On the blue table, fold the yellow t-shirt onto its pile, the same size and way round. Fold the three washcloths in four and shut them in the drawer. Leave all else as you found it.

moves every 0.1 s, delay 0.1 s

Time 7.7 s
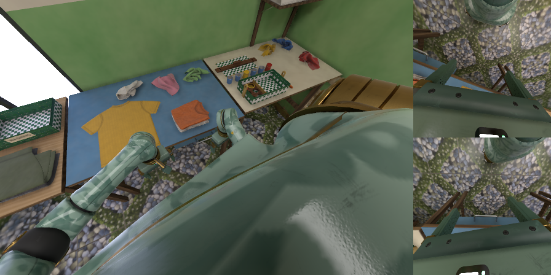C560 R520659333500600500422500437110e555612268 L451650300500600501422501437110e414590237 E460560

B523498515
B525498516
B528498517
B530498518
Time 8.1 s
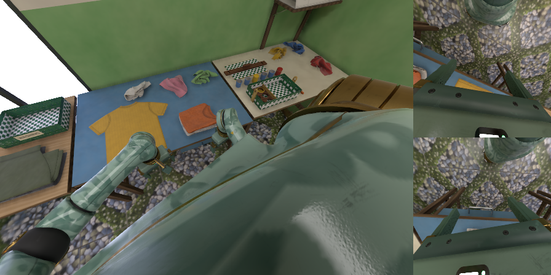C560 R520659333500600500422500437110e555612267 L451650300500600501422501437110e414590237 E460560

B531497519
B532497520
B533498520
B534498521
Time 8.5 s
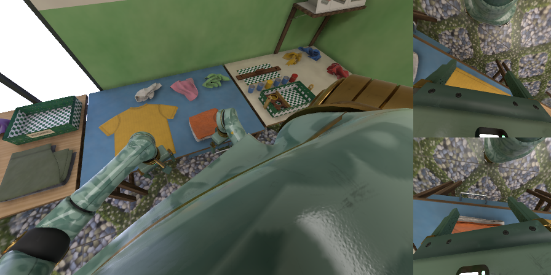C560 R520659333500600500422500437110e555612267 L451650300500600501422501437110e415590237 E460560

B534497521
B534497521
B534498521
B534498521
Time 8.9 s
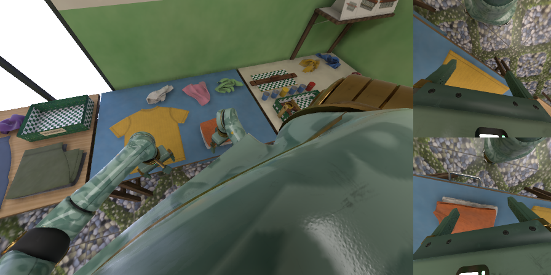C560 R520659333500600500422500437110e556612267 L451650300500600501422501437110e415590237 E460560

B533497520
B531497519
B530498518
L501499499 B529498518
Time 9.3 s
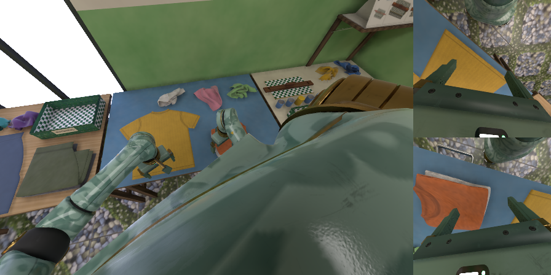C560 R520659333500600500422500437110e556612267 L451650300500600501422501437110e415590237 E460560

B527498517
B524498515
B522498513
B520498512
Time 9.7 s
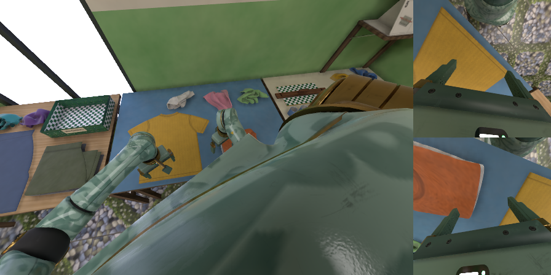C560 R520659333500600500422500437110e556612267 L451650300500600501422501437110e415590237 E460560

B517499511
B514499509
B511499507
B508499505
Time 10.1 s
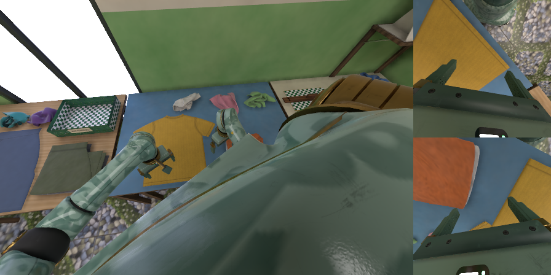C560 R520659333500600500422500437110e555612268 L451650300500600501422501437110e414590237 E460560

B505500503
hold
hold
hold
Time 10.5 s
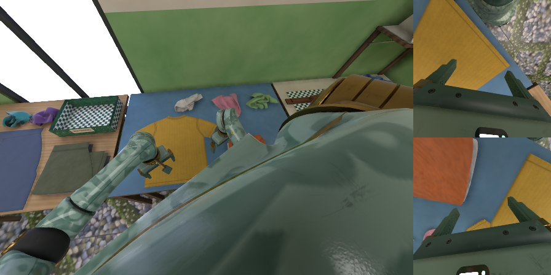C560 R520659333500600500422500437110e555612269 L451650300500600501422501437110e414590237 E460560

hold
hold
hold
hold
hold
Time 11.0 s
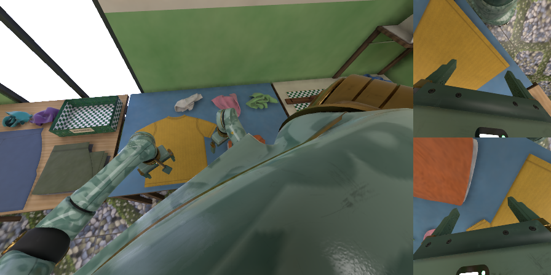C560 R520659333500600500422500437110e554612269 L451650300500600501422501437110e414590238 E460560

R500499500 L500499500
Re503506503 Le497504501
Re506510505 Le496507502
Re507511506 L500499500e495508503
Re508512507 Le495508503
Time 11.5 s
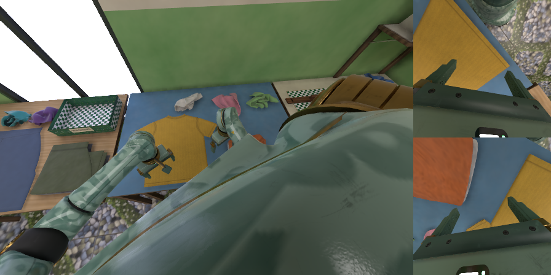C560 R521657333500600501422500437110e556612270 L451647300500600501422501437110e413590238 E460560

Re510514509 Le494510504
R500499499e511516511 Le493511505
Re513516514 Le492511506
Re514516517 Le492511507
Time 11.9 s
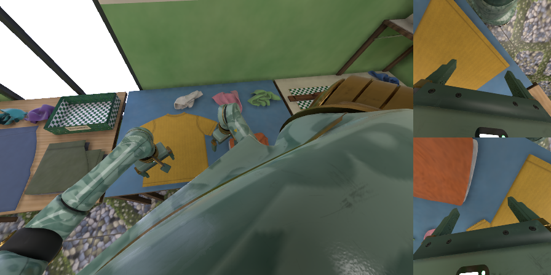C560 R521650332500600501422501437110e561611272 L452641299500600501422501437110e411587238 E460560

Re515516519 Le492511508
Re516515521 Le491511508
Re517514523 Le491510509
Re517512525 Le491509510
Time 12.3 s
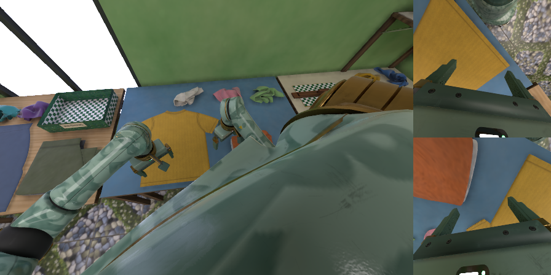C560 R522641330500600501422501437110e569610278 L453632297500600501422501437110e409584240 E460560

Re517511526 Le491509510
R500500500e519508530 Le491508510
R501501499e521504533 Le491507511
R501501499499500500500e518502531 Le492506511
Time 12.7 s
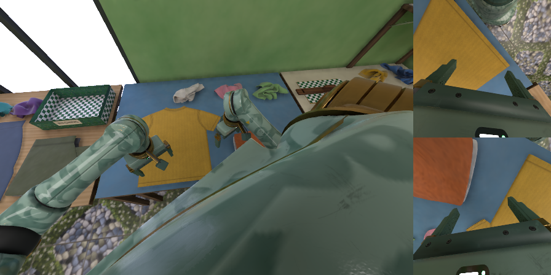C560 R524632329500600501422501437110e578605288 L455622295500600501422501437110e406578242 E460560

Re513502526 Le493505509
Re509501520 L500500500e494504508
Re506501516 Le495503506
Re504501512 Le496503505
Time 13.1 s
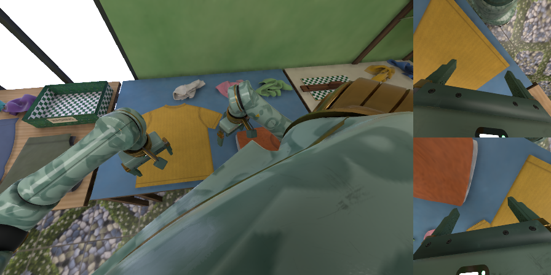C560 R526624326500600501422500437110e586598297 L456615294500600501422501437110e404573244 E460560

R501501500 L500501500
Re501501505 Le498502502
hold
R500500499
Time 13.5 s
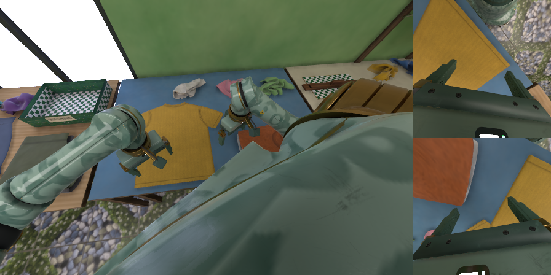C560 R526621326500600501422500437110e588596300 L457612293500600501422501437110e404571245 E460560

hold
hold
hold
E503499
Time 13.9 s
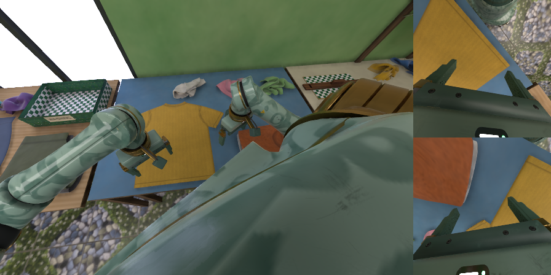C560 R526621326500600501422500437110e589595301 L457612293500600501422501437110e404570245 E460560

E522490
R500500500 E551477
E578465
E589460
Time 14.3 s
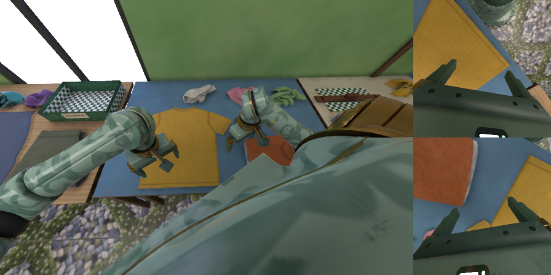C557 R537622321500600501415500447110e596596288 L464612297500600501415501447110e406571256 E468557

E576465
E548478
hold
hold
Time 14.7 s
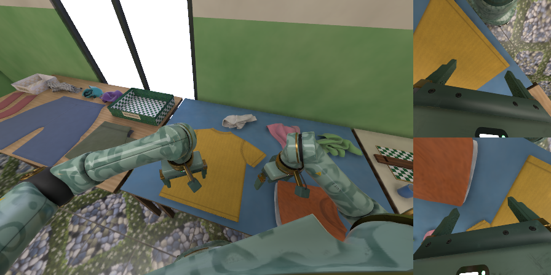C549 R561624304500600501403500475110e607598255 L485615302500600501403501475110e416574281 E485549

hold
hold
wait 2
R500500501500498500500 L500500501500504500500
R501500503500495500500 L501500501500508500500
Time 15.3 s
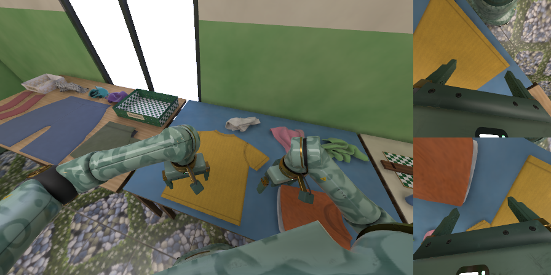C549 R562624303500600501403500477110e608599253 L486615303500600501403501476110e417574282 E486549

R502500505499493500500 L502500501500513500500
R502500506500492500495 L503500502500516500495
R502500507500491500500 L503500502500518500500
R502500507500490500500 L503500502500518500500e506507498
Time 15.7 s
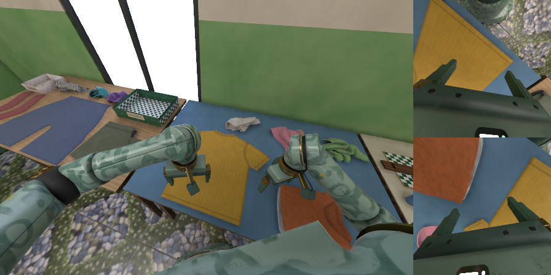C549 R563624305500600500406500467105e608598255 L486615303500600501400500495105e418575282 E486549

R502500507500490500500 L503500501500518500500
R503500507500490500495 L503501501500518500496
R503500507500490500500 L504501501500518500500
R502500507500490500500 L504501501500518500500e507507498
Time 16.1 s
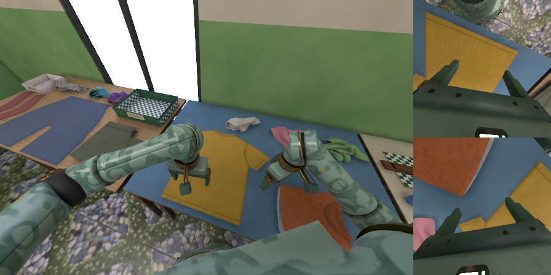C549 R564625308500600500412500453100e609597257 L488615304501600500403500522101e420577282 E486549

R502500507500490500500 L504501500500517500500e507508497
R502500507500490500495 L504502500500517500495
R502500507500490500500 L505502500500518500500
R502500506500490500500 L505502500500518500500
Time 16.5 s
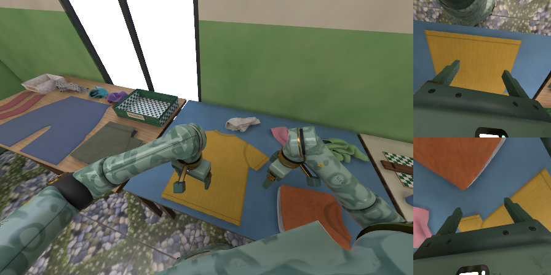C549 R565625311500600500420500440095e609596260 L490616305500600500412500548096e423580281 E486549

R502500506500489500500 L505502499500518500500
R501501507500489500495 L505502499500518500494e503499501
R501501507500489500500 L505502499500518500500
R502500507501489501500 L506502499500517500500
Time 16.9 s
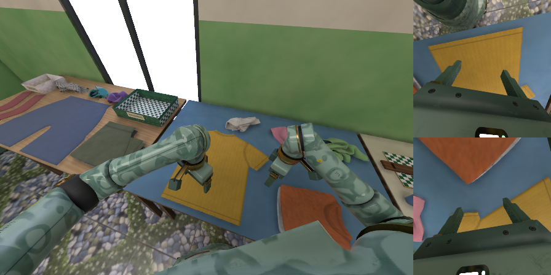C549 R566625314501600499431500428090e610595262 L492617304500600500429500570090e426581281 E486549

R502500507500489501500 L506502499500517500500
R502501507500489500494 L506502498500518500495
R501501507500489500500 L506502498500518500500
R501501507500489500500 L506503498500518500500e504500501
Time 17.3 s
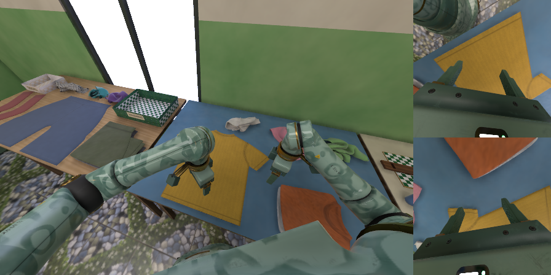C549 R567626318500600499444500417084e609595264 L494618304500600500451500587085e429582280 E486549

R502500507500488500500 L506503498500518500500e504500501
R502501507501488500495 L507503499500518499494
R501501507501488500500 L507503498500518499500
R501501507500488500500 L507503497500517500500
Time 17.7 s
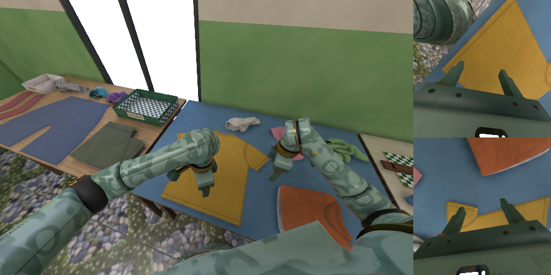C549 R568626321500600500460500408079e608595266 L497620303500600500477500597079e431583280 E486549

R502501507500488500500 L507503497501517500500
R502501506500488500494 L507503498500518500494
R501501506500488500500 L507503498500518500500
R501501507500488501500 L507504497500518500500
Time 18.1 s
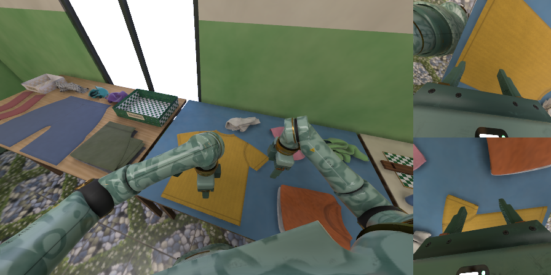C549 R568627324500600499478500402073e607595268 L500621302500600500504500600073e434585279 E486549

R501501507500488501500 L507504497500518500500
R501501507500488500494 L508503497500518499494e506502499
R501501507500487500500 L507504497500518499500
R502501507501487500500 L507504497500517500500
